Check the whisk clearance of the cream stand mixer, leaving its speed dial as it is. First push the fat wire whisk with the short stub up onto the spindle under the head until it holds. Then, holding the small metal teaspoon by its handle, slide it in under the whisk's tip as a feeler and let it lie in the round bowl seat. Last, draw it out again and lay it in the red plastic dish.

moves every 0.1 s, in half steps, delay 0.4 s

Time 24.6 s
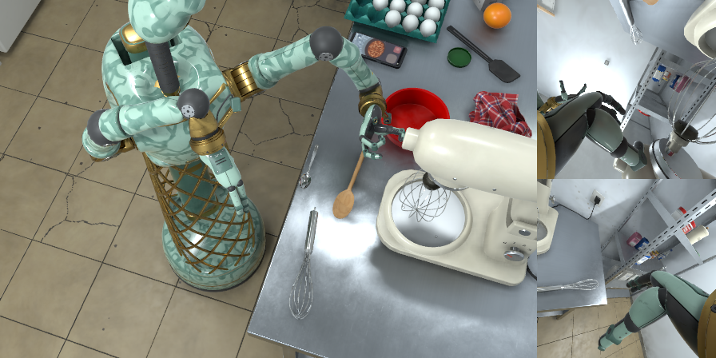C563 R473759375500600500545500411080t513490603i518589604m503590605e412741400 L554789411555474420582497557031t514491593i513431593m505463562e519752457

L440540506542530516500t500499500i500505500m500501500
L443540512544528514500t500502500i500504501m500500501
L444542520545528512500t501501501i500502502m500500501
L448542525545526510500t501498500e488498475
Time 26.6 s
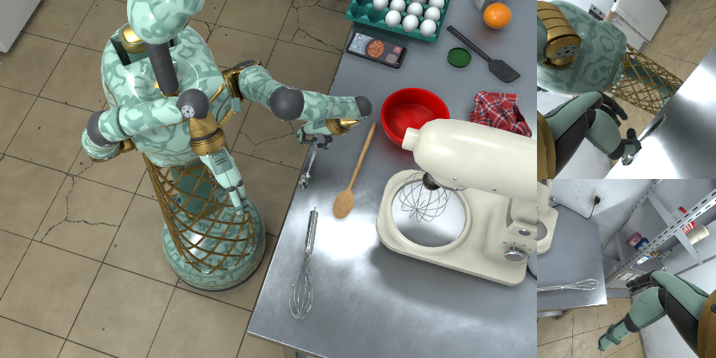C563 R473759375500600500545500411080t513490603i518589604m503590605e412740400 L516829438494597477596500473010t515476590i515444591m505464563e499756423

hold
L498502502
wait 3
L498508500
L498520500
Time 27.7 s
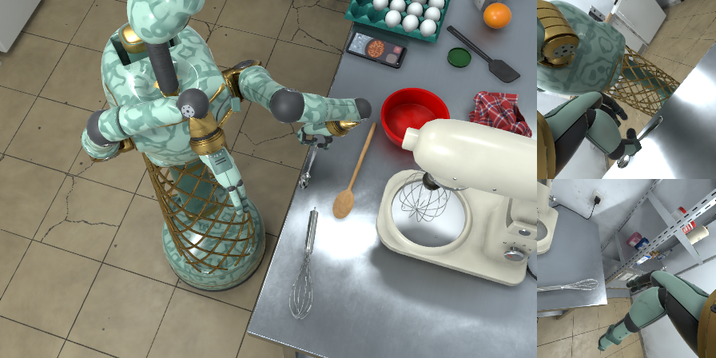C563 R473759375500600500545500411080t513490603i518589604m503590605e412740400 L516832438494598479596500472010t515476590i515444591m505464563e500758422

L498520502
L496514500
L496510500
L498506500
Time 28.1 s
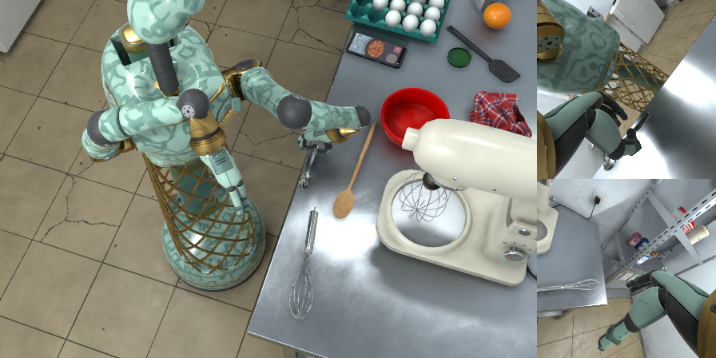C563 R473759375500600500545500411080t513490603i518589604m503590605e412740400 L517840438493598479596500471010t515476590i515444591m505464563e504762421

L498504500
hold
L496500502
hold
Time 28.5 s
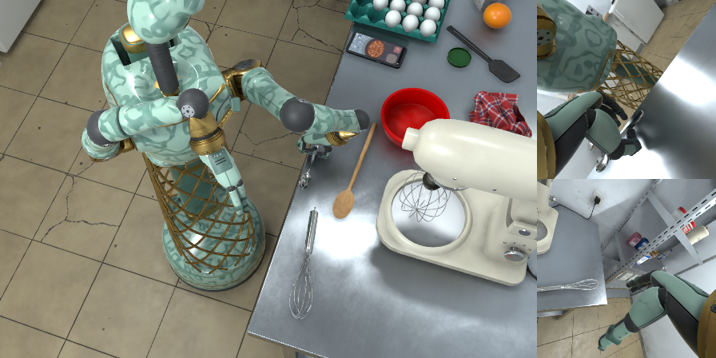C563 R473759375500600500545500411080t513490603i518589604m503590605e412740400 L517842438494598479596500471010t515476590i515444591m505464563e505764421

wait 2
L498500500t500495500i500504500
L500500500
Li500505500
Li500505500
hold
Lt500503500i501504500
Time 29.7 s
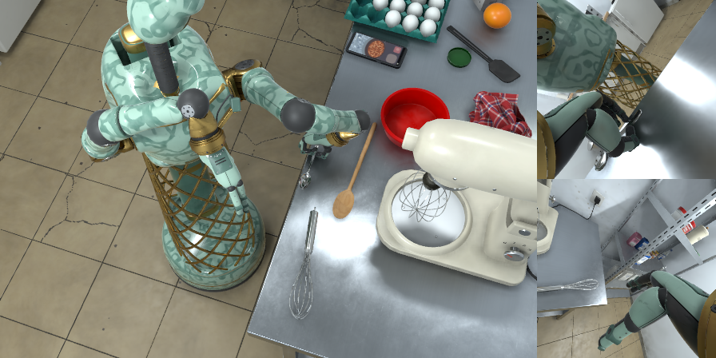C563 R473759375500600500545500411080t513490603i518589604m503590605e412740400 L517843438494598479596500471001t515471590i515451591m505464563e505764421

Lt500496499i500501499m500500499
Lt501493498i501504498m500500497
Lt501493497i501506497
Lt500497499i500503499m500500497
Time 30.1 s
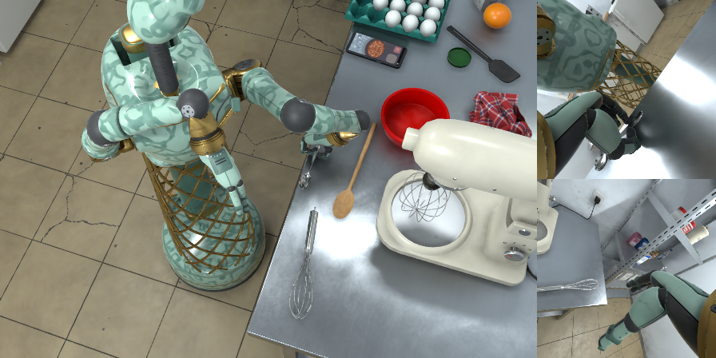C563 R473759375500600500545500411080t513490603i518589604m503590605e412740400 L517843438494598479596500471003t515475590i516456591m505464563e505764421

Lm500500497
hold
L496498500
L496494500
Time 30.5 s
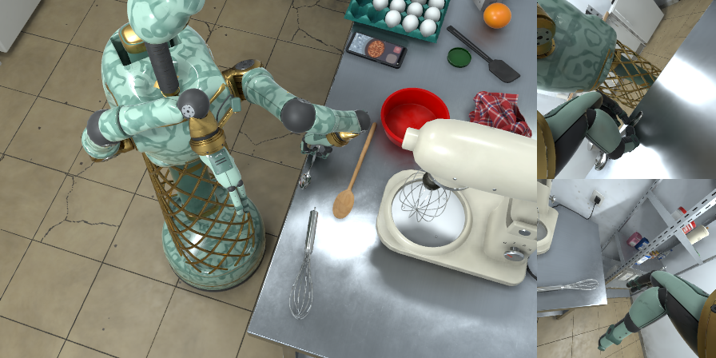C563 R473759375500600500545500411080t513490603i518589604m503590605e412740400 L517843438494598479596500471000t515472590i516456591m505464560e505764421

L498490502t501496499i501504498
L500484502
L502480500
L504480500
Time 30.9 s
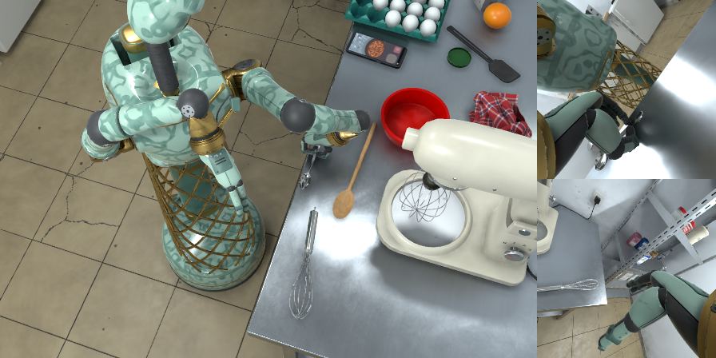C563 R473759375500600500545500411080t513490603i518589604m503590605e412740400 L517842438494598479596500471000t515472590i516456591m505464557e504764421

L504484500
hold
hold
Lt500495498
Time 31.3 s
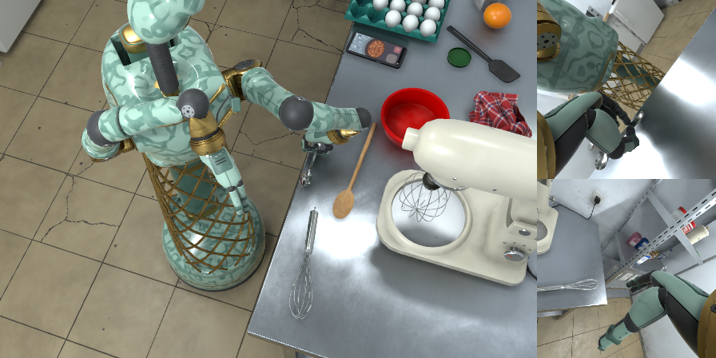C563 R473759375500600500545500411080t513490603i518589604m503590605e412740400 L518839438494598479596500471000t515472591i516456591m505464557e504762421

hold
Lt500493497i500505498m500499498
L498506500
L498512500t501492496i501506497m500500498
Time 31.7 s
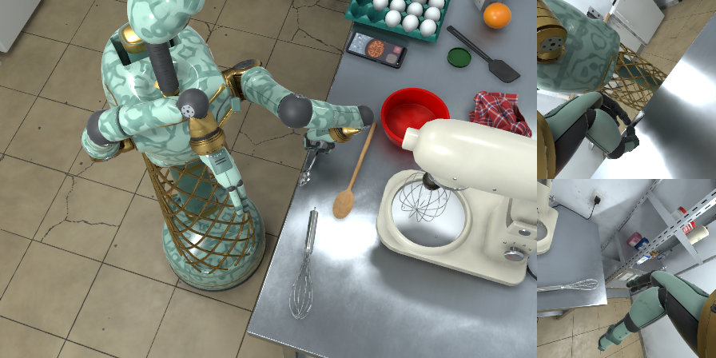C563 R473759375500600500545500411080t513490603i518589604m503590605e412740400 L519837438494598479596500471000t515472591i516457591m505464557e503761422

L496518500t501491495i501507496m500500498
L496520502
L496514502
L498508500
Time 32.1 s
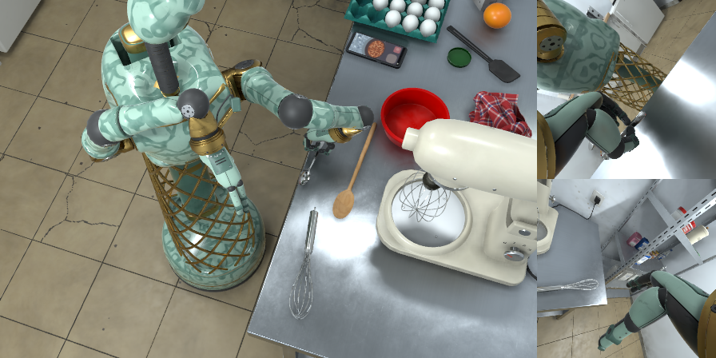C563 R473759375500600500545500411080t513490603i518589604m503590605e412740400 L519838438494598479596500471000t515472591i516457591m505463556e504762421

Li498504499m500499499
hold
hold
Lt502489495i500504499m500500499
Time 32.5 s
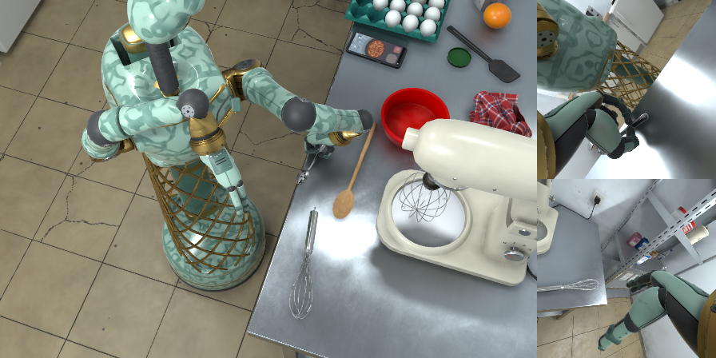C563 R473759375500600500545500411080t513490603i518589604m503590605e412740400 L519842438494598479596500471000t514472591i519460589m505463554e505764421

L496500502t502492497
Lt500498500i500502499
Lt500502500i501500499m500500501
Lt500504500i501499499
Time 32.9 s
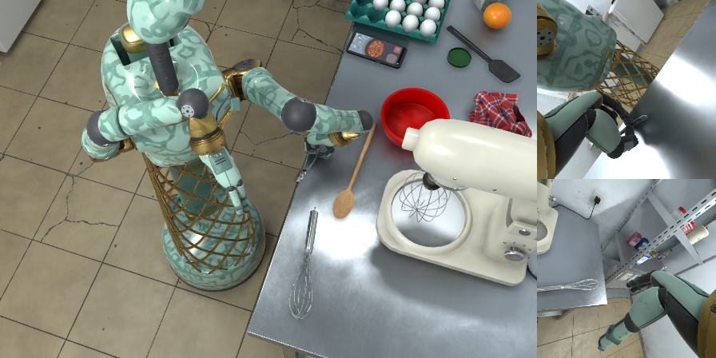C563 R473759375500600500545500411080t513490603i518589604m503590605e412741400 L519842437494598479596500471000t514470590i517460590m505462553e506764421

Lt501504500i501497500
Lt500505500i500496500
Lt500509500i499487500m500501504
Lt499507500i498488500m500500505
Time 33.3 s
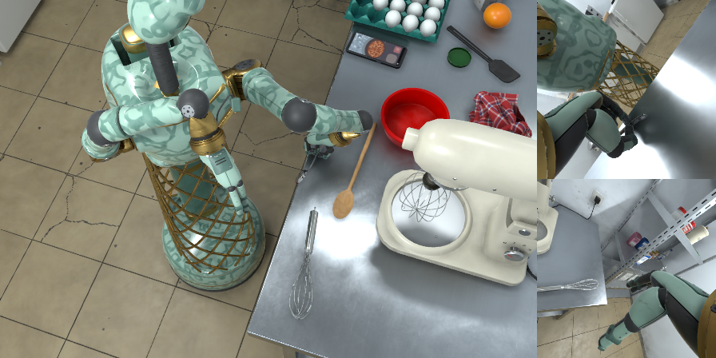C563 R473759375500600500545500411080t513490603i518589604m503590605e412740400 L519842438494598479596500471000t514471590i517459591m505462553e505764421

Lt500502500i498491501m500500505
Lt500498500m500500502
Lt501497500m500500502
Li499499500m500501504
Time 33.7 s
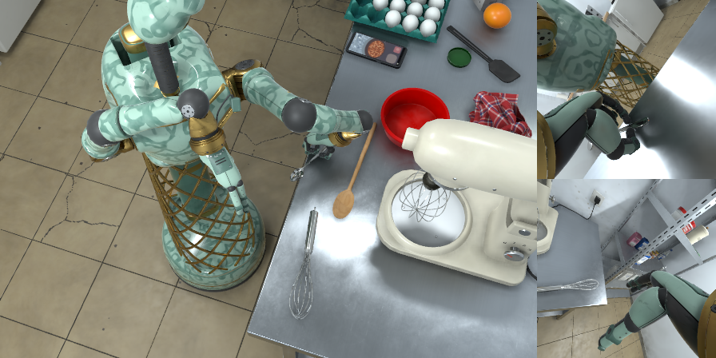C563 R473759375500600500545500411080t513490603i518589604m503590605e412740400 L519842438494598479596500471009t514478590i517451591m505463555e505764421

Lm500500503
Li499500500m500500503
Lm500500503
hold
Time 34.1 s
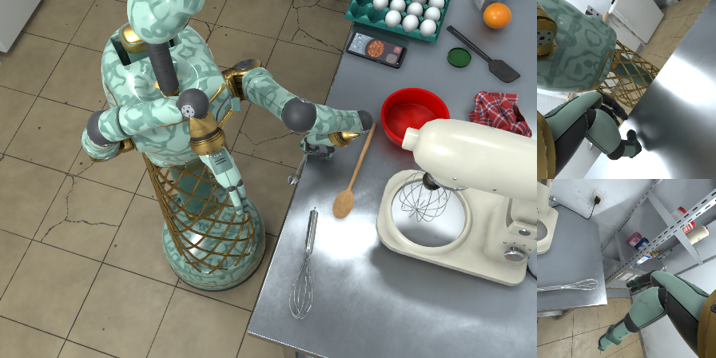C563 R473759375500600500545500411080t513490603i518589604m503590605e412740400 L519842438494598479596500471011t514477590i515445592m505463559e505764421

hold
hold
Lm499500500
R496506502502500498500t500505501i500495501m500494500 Li500501499m499501499
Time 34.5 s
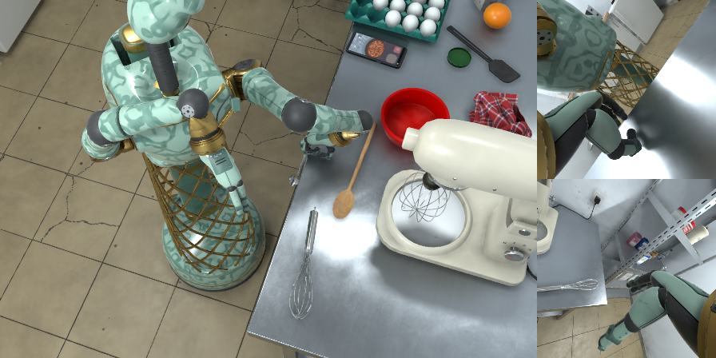C563 R473759375500600500545500411080t513490603i518589604m503590605e412740400 L519842438494598479596500471011t515477590i514444592m505463563e505764421

R494518505505498493500t500512501i500488501m500488500
R493536507511496489500t500511501i500487501m500488500
R491558511519496484500t500512500i500489500m500488500 Li500501500m500500499
R490576517524494480500t500503500i500501500m500499500
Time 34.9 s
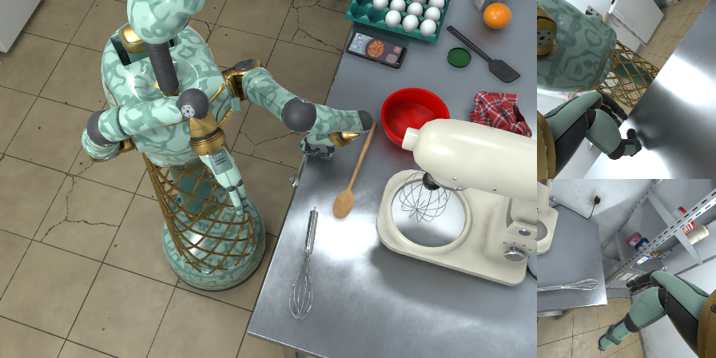C563 R473759375500600500545500411080t513490603i518589604m503590605e412740399 L519842438494598479596500471011t515477590i514444592m505463564e505764421

R490584519528492475500t500514500i500492500m500495500 Lm500499499
R490584519528492475500t500505500i500496500m500495500
R492586519528492477500i500497500m500495500
R492586519528492477500t500503500i500499500 Lm501500500
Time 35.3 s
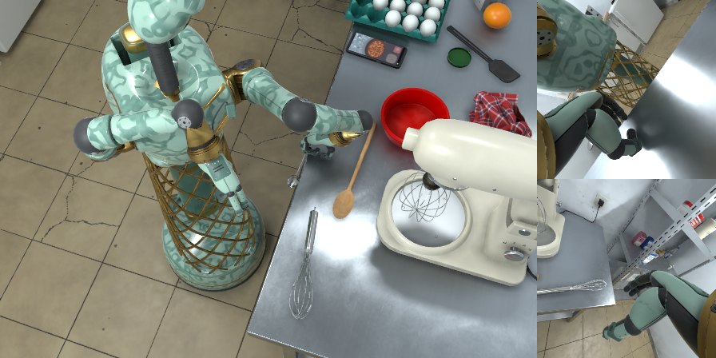C563 R473769377509599511548505412059t513503605i518574606m503575605e401742391 L519842438494598479596500471010t515477590i514445591m505464563e505764421

R492586517528492477500t501519497i500488499m500494499
R492586517528492475500t500500499i500501500m500499500
R492588519528494475500t500495500i500501500e477546468
R492586523526494475500i500505500e487546471 Li499500500
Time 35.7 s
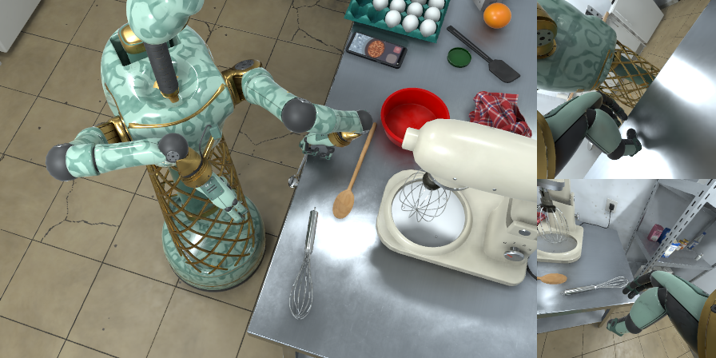C563 R472788381526591532555513417049t513509605i518571606m503571605e390750381 L518842438494598479596500471010t515477590i515445591m505463562e506764421

R497584530526492475500e499554466
R502582540528492477500e504582455
R505582548528492477500e501618452 Lm499500500
R507580552528492475500e500646464 L498500500
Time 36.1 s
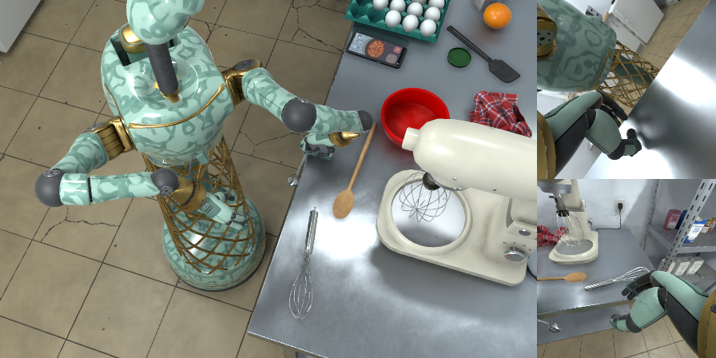C563 R472806386540576551562518424044t513512604i518569606m503570605e384760374 L518842438494598479596500471010t515477590i514445591m506464562e506764421

R507580552526492475500
R507582552526494475500
R507582552526494475500 Lm500499501
R509582551526492477500
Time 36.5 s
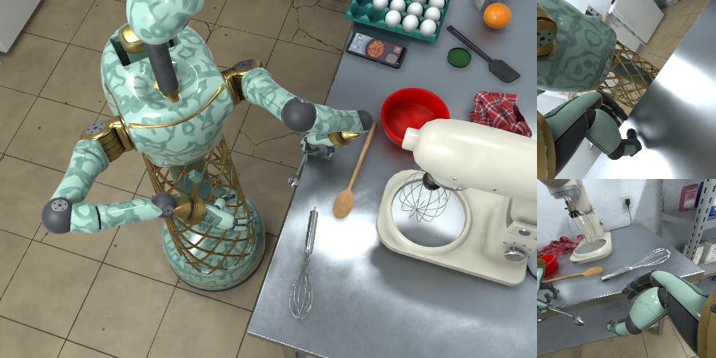C563 R473823395548555568570522432048t513509605i518570605m503570605e385784365 L519842438494598479596500471010t515477590i514445592m505464562e506764421

R509582551526492477500
R511580549526494477500
R516568541520496482500
R525554530515498488500
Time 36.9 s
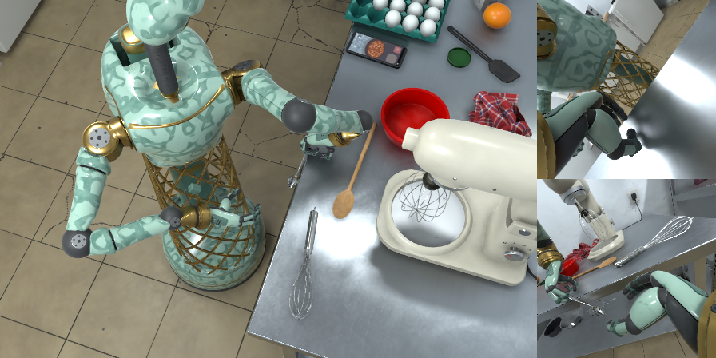C563 R475840406552531579578520441048t513509605i518570605m503570605e384814369 L518842437494598479596500471010t515477590i514444592m505463562e506764421

R534542519509498493500
R540534514506498495500 Lm500501500
R541530510504500496500
R537528508504500498500
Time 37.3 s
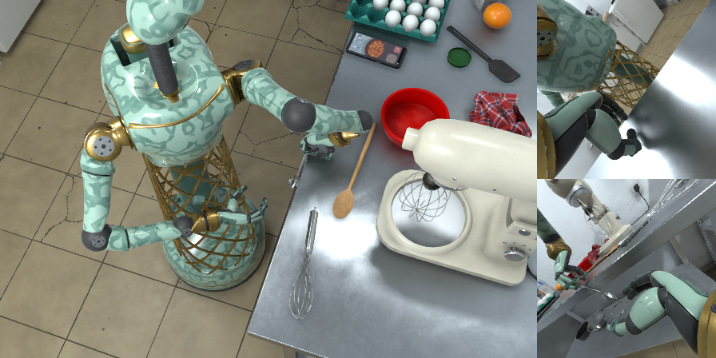C563 R478854415552510585583518447048t513509605i518570605m503570605e386829379 L518842438494598479596500471011t515477590i514444592m505463563e506764421

R527520507504500498500 Li500501499
R515512507 Lm500500499
hold
hold
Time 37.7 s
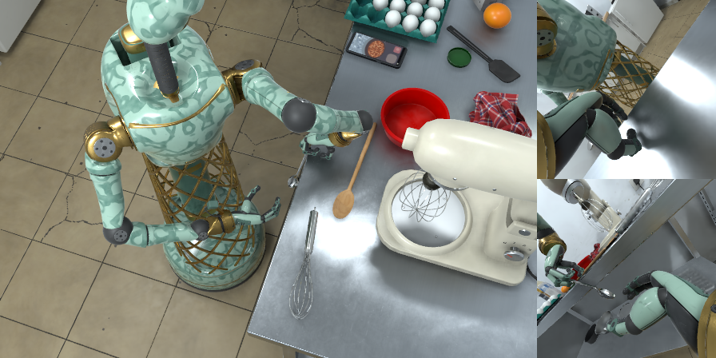C563 R488863419550502586585516450048t513509605i518570605m503570605e399836386 L519842438494598479596500471010t515477590i514444592m505464563e506764421

R498500500
hold
hold
R506492499500496502500t500502500m500499500 Li499500500
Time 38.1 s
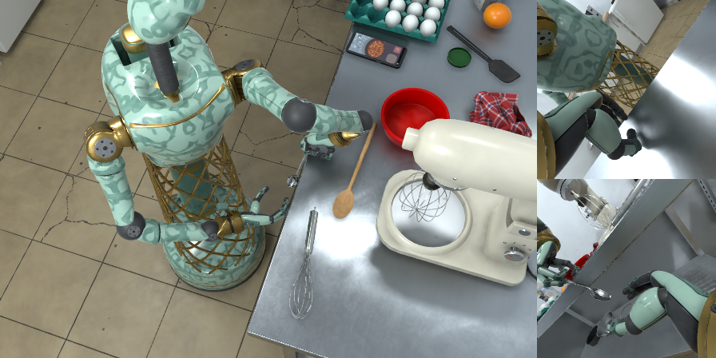C563 R492865420550500586585516450048t513509605i518570605m503570605e402837388 L519842438494598479596500471010t515477590i515445591m505464562e505764421

R516486500501492506500t500509499i500495499m500497499 Li499500501m500499501
R526478501499488510500t500502500i500498500m500498500
R534472501499484512500t500511499i500493500m500496500
R533474505499486510500t500497500i500501500m500500501
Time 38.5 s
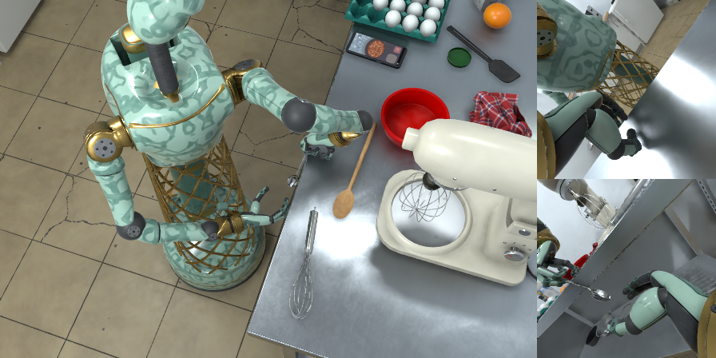C563 R492865420550500586585517450048t513509605i518570605m503570605e403837387 L519842438494598479596500471010t515477590i515445591m505464562e505764421

R527482513499490508500
R518490522i500503500m500501500
R511496529
R507498529500500500500 Li500501499
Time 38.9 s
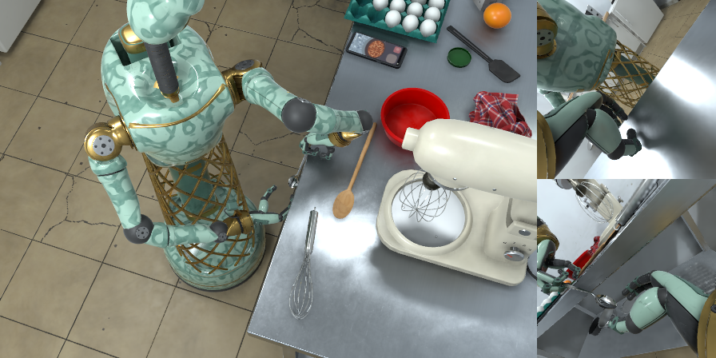C563 R498860420541504591588523459037t513516604i518565605m503567605e413829382 L519842437494598479596500471011t515477590i514444592m505463563e505764421

R504500524 Lm501500500
R504500516
R501500510 Lm500501500
hold
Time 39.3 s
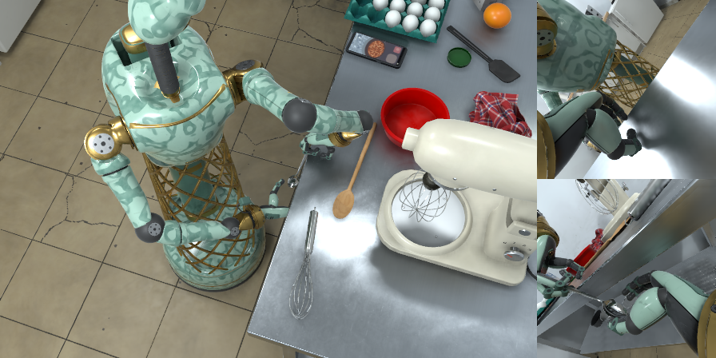C563 R503859425538505592589526462044t513511604i518568605m503568605e418828384 L519842438494598479596500471011t515477590i514444592m505463563e505764421

hold
Lm500500499
hold
hold
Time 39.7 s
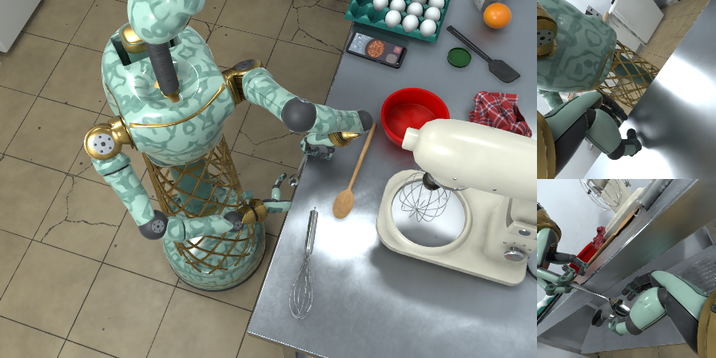C563 R504859428538505592589526462044t513511604i518568605m503568605e418829385 L519842438494598479596500471010t515477590i514445591m506463563e505764421

hold
R496500502
R494500503
Lm499500500
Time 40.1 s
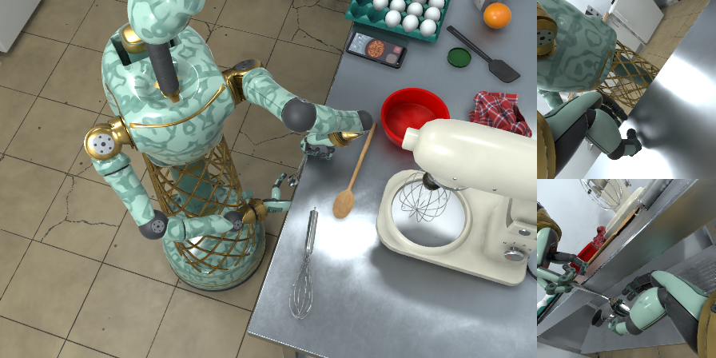C563 R504859428538505592589526462044t513511604i518568605m503568605e418829385 L519842438494598479596500471010t515477590i514445591m506464562e505764421

hold
hold
Lm500500501
Rt500502500i500499500m500499500
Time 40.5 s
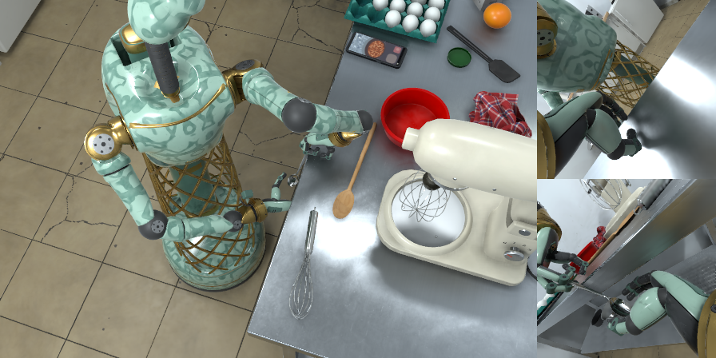C563 R504859428538505592589526462044t513511604i518568605m503568605e418829385 L519842438494598479596500471010t515477590i514445591m505464562e505764421

R496498502t500506500i500495500m500495500
R498496502
R498496502i500495500m500495500
Rt500504500i500495500m500495500
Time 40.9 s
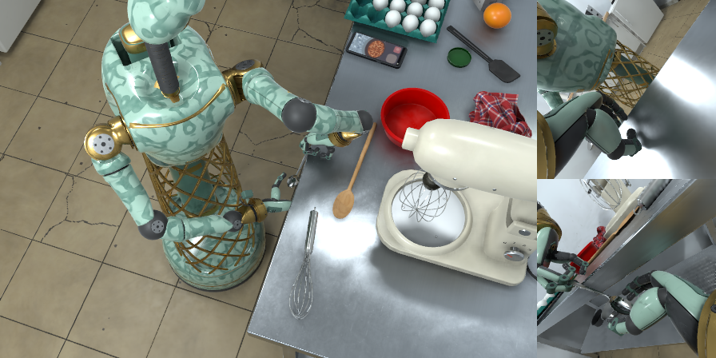C563 R504859428538505592589526462044t513511604i518568605m503568605e418829385 L519842438494598479596500471010t515477590i514445591m505464562e505764421

Rt500503500i500495500m500495500 Lm500499500
Rt500503500i500495500m500495500 Li499500500
Rt500503500i500495500m500495500
Rt500504500i500495500m500495500
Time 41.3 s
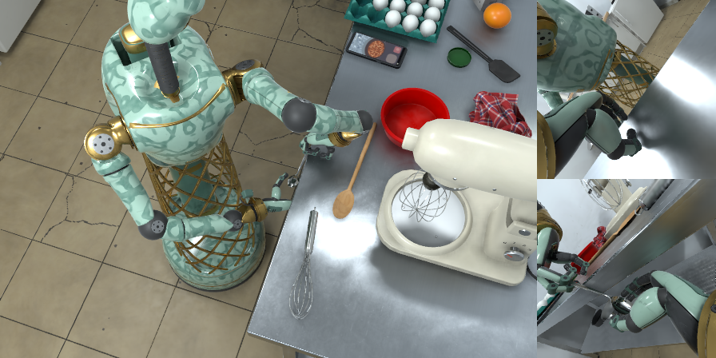C563 R504858428538505592589526462032t513517604i518562605m503562605e418829385 L519842438494598479596500471010t515477590i514445591m505464563e505764421

Ri500495500m500495500
Rt500499500i500499500m500495500
Rm500495500
Ri500501500m500495500 Li499500500
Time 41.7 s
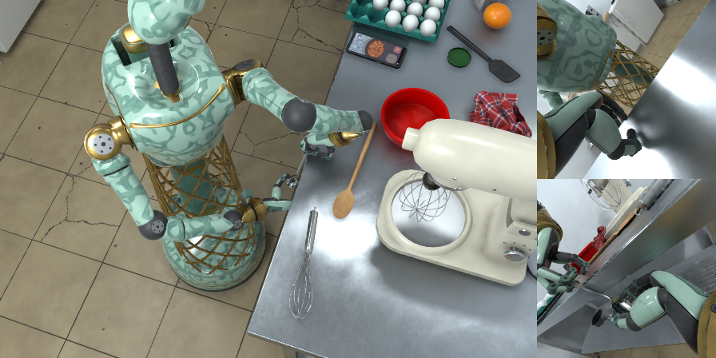C563 R504858428538505592589526462023t513520604i518556606m504556605e418829385 L519842438494598479596500471011t515477590i514444592m505463562e505764421

Rm500495500
Rm500495500
Rm500494500 Lm500501500
Rt500503500i500497500m500499500 Li500501500
